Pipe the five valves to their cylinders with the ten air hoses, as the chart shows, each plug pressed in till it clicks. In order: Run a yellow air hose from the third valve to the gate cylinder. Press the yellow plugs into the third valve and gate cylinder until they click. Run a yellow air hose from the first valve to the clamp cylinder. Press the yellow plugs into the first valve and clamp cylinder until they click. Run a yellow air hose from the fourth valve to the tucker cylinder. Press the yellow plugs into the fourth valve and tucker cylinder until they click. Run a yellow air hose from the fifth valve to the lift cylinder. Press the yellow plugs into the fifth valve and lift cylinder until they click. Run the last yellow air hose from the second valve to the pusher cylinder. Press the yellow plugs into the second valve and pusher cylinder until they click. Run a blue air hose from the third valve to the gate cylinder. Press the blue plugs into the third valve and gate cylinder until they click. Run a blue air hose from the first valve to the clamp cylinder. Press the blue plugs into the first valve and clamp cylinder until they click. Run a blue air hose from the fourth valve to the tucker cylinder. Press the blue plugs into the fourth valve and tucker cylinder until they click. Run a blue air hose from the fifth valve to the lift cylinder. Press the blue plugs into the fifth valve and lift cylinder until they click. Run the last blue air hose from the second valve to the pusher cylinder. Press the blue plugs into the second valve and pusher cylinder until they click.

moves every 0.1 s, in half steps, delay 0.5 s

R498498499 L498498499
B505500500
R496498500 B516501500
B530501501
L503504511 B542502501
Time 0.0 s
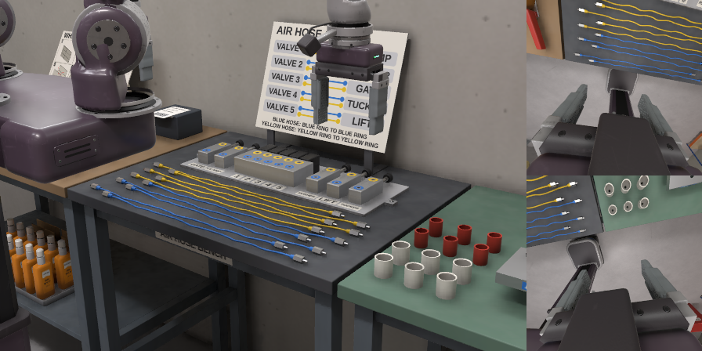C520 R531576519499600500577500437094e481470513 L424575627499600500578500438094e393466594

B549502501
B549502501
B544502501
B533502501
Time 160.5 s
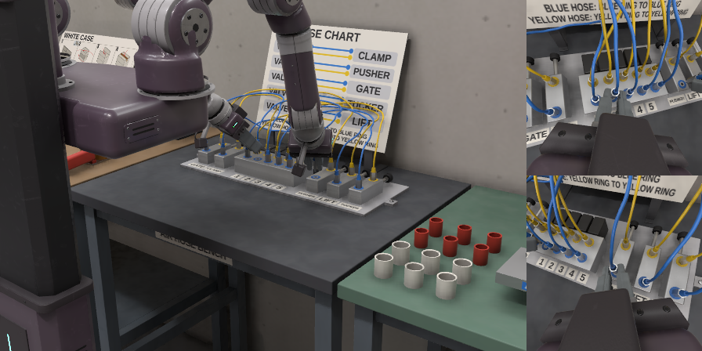C520 R526634639513573567598500481014e503526583 L491632670559573534550500413014e431529629

R499514497 L498514499501500498500
R498512499 L498512499
R498512499 L497512498
R498514496 L497514498
R497516498500500500500 L497516498
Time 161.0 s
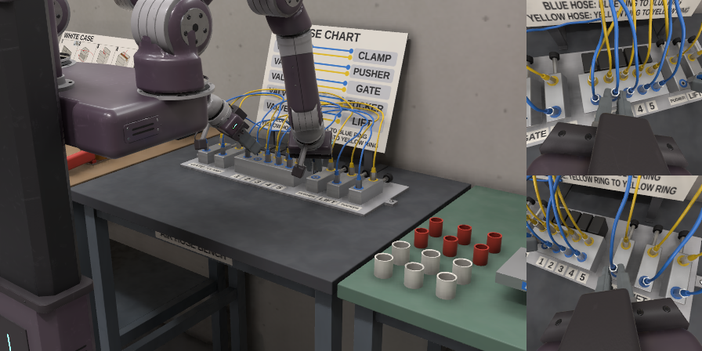C520 R526635639513573567598501481014e504527583 L491633670559573534550500413014e431529629

L497516498
R497506498e494504494 L497508498
R498500499e492496493 L498500499
R498498499e497496498
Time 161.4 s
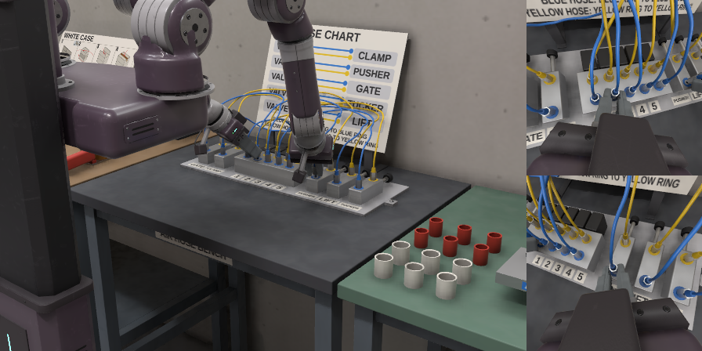C520 R526638639512572568598501481014e504530583 L491636670560572535550500413014e432532630

Re498500499 L497498498
hold
hold
R497498498500500500510 L497498498500500500510
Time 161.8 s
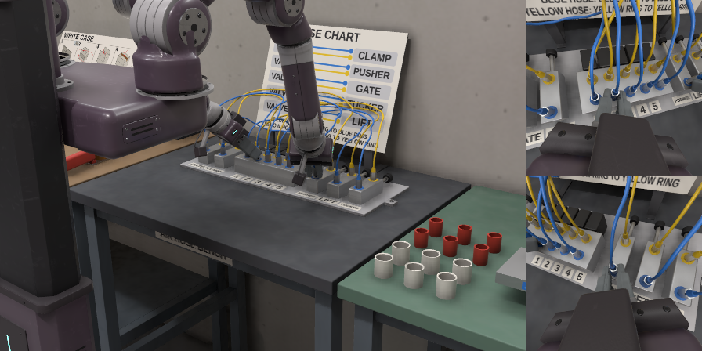C520 R526638639512572568598501481014e504531582 L491636670560572535550500413014e432534630

R498498499500500500507 L497498498500500500507
R498498499 L498498499
hold
R498496499 L500496500
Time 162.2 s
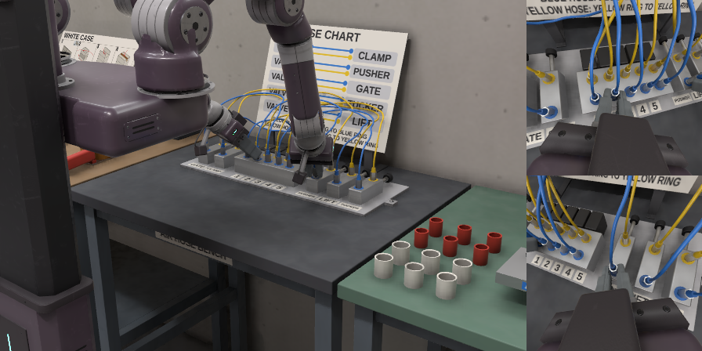C520 R526638639512573568598501481014e504531582 L491636670560572534550500413014e432533630

R500484507 L507484504
R502474515 L515472506
R501472517 L515470506499500502500
R502476513 L510476506
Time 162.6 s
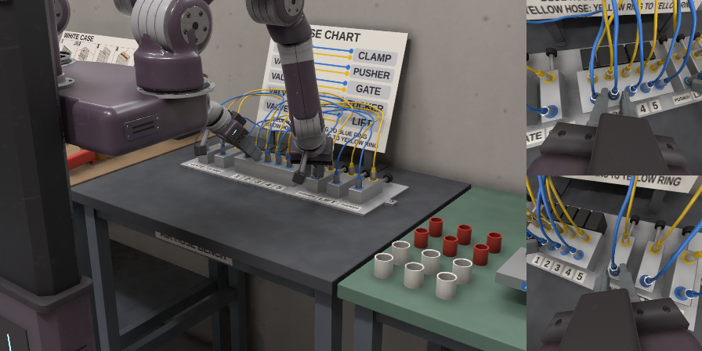C520 R526638639512573568598501481021e504531582 L491636670560573534550500413024e432533630

L503486502
R499494502
hold
R498498499
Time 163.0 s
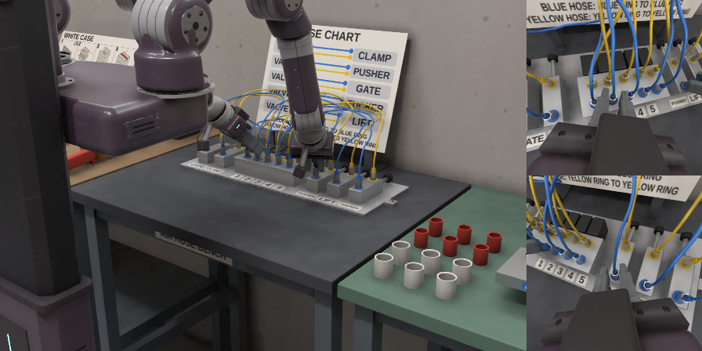C520 R527635641512573568598501481021e503529582 L493633671560573534550500413021e432531630

L500498500
R500498500 L499498502
L499500502
R500500500
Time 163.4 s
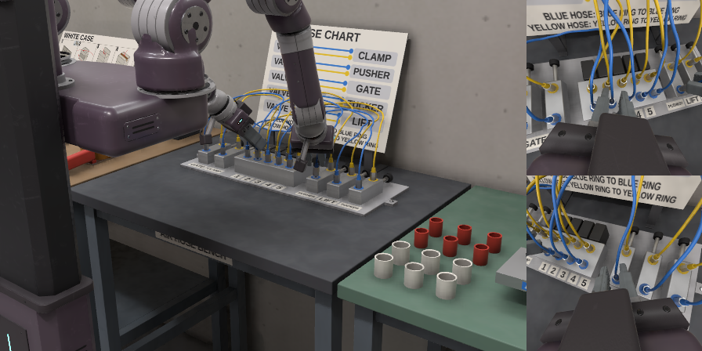C520 R527633643512573568598501481021e503526583 L494630672559573534550500413021e433528630

hold
R498498499
R498498499500500500480 L498498499500500500480
hold
R498498499
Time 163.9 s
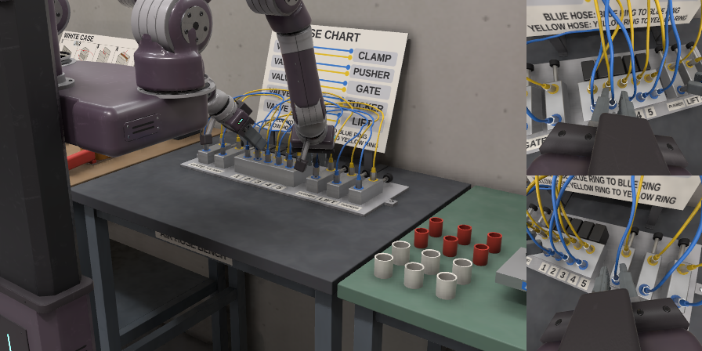C520 R527633643512573568598501481021e503527583 L494631672559573534550500413021e433529630

hold
hold
R495500497 L498500496
R494502494 L496502495
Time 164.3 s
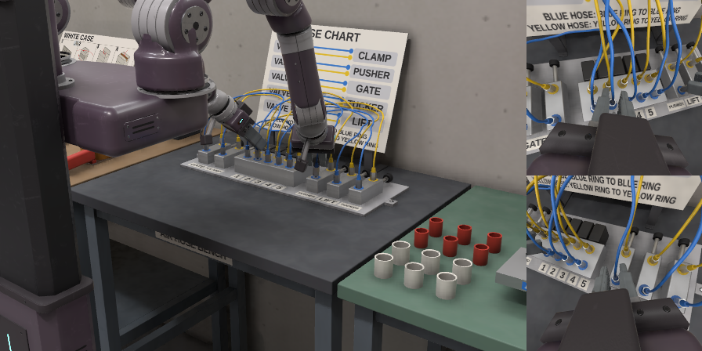C520 R527633643512573568598501481019e503527583 L494631672559573534550500413010e433529630

R492510493 L494510494
R494518494 L492518493
R494524494 L492524493
R494526494 L494526494
R497524498 L497526498
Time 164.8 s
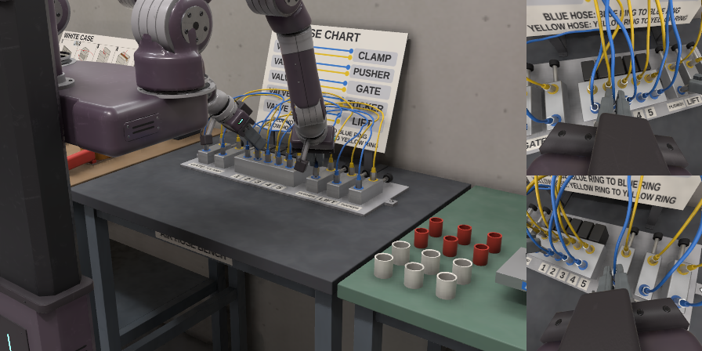C520 R527633643512573568598501481009e503527583 L494631672559573534550500413009e433529630

hold
R497510498 L497510498
R497502498 L497500498
R497496498 L497496498
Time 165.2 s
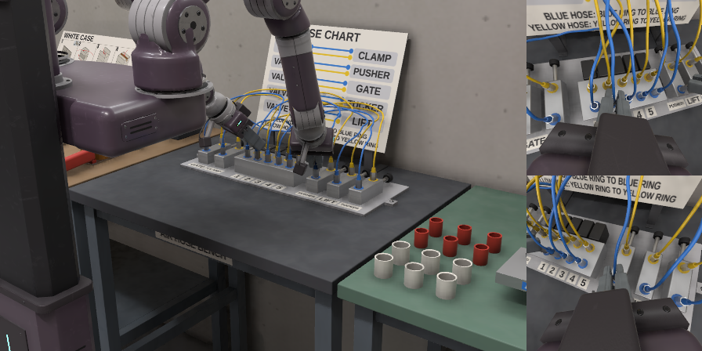C520 R527634642513572569598501481009e503528583 L494631671560572535550500413009e433530630

R497494498 L498492499
R497492498
L498492496501500498500
hold
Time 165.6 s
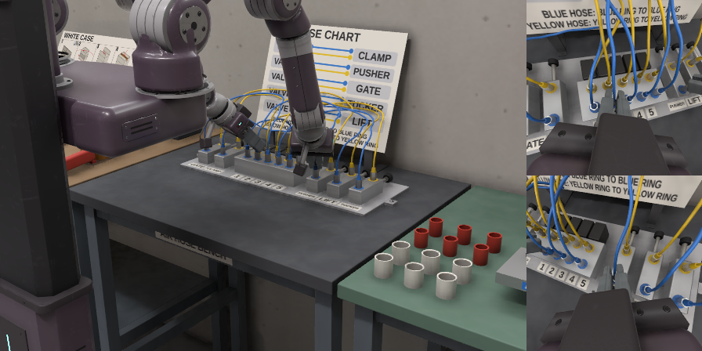C520 R527634643512572568598501481009e503528583 L494632672560573534550500413009e433530630

L497494498
R498494496500500500516 L497494498500500500515
hold
hold
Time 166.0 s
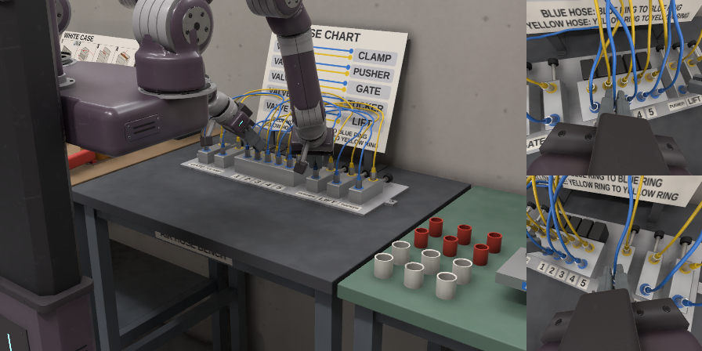C520 R527634643512573567598502481009e503527583 L494632672559574534550500413009e433529630

hold
R499498497 L497498498
R496484484 L485484491
R491468464 L466466482
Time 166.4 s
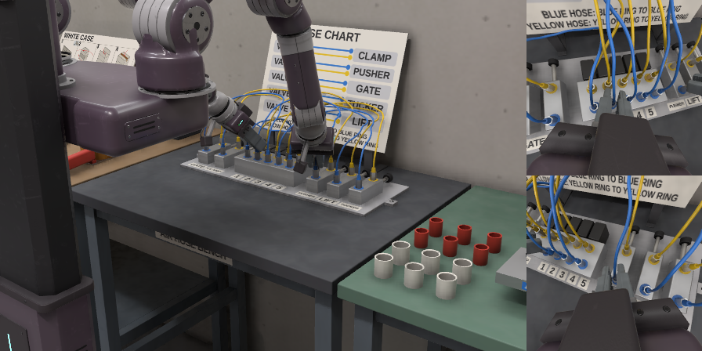C520 R527633643512573567598501481025e503527583 L494631672559573534550500413024e433529630

R488452446 L451452473
R485444435 L445444467
R484440432 L442440465
R484438432 L439438466
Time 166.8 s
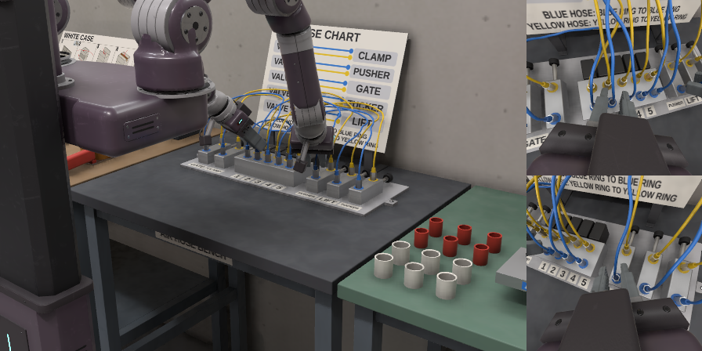C520 R527633642512573567598502481025e503527583 L494630671559573534550500413024e433529630

R486440433 L440442469
R488444439 L444444469
R489450444 L449450472
R489456452 L456456476
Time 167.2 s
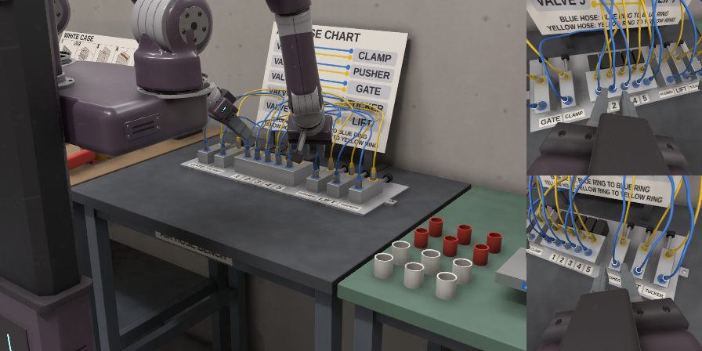C520 R524621628512573567598501481025e502512574 L482618664559573534550500413024e424514625

R491462460 L463464480
R492470467 L473470484
R495484481 L485482491
L493494496
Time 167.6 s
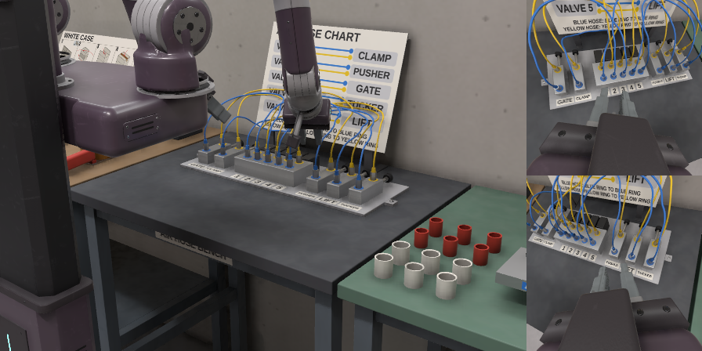C520 R522610616512573567598501481025e501502566 L471607658559573534550500413024e417503620

hold
hold
R498498499
hold
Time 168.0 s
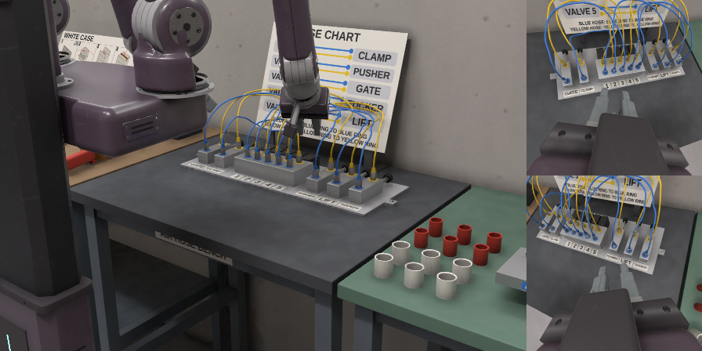C520 R521602608512573568598502481025e499494559 L464600654559573534550500413024e410495616

hold
hold
hold
R498498499
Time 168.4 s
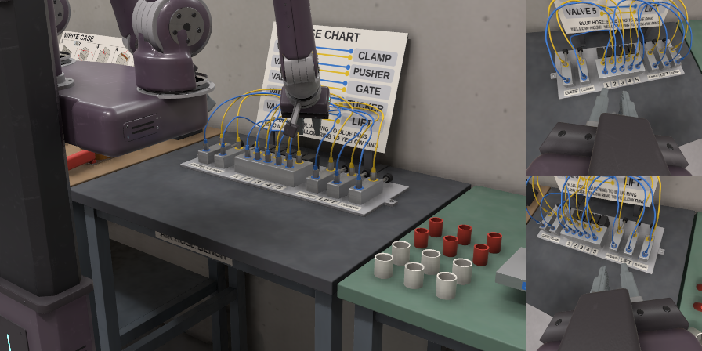C520 R521602608512573567598502481025e499493559 L464600654559573534550500413024e410494615

hold
hold
hold
hold
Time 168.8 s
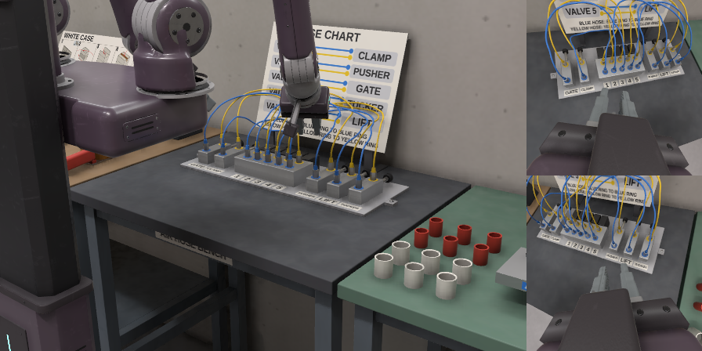C520 R521602608512573567598502481025e499493559 L464600654559573534550500413024e410494615

hold
hold
hold
hold
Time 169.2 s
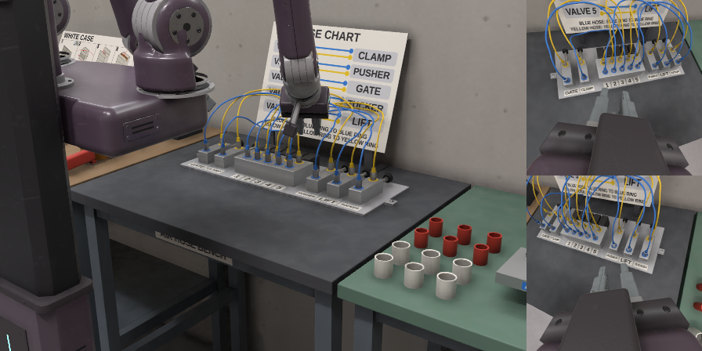C520 R521602608512573567598502481025e499493559 L464600654559573534550500413024e410494615

hold
hold
hold
hold
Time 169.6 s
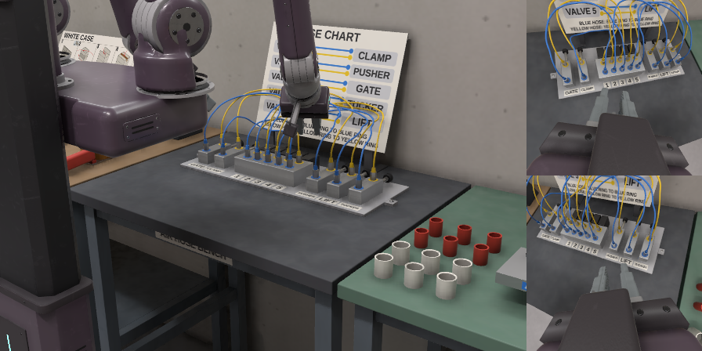C520 R521602608512573567598502481025e499493559 L464600654559573534550500413024e410494615

done
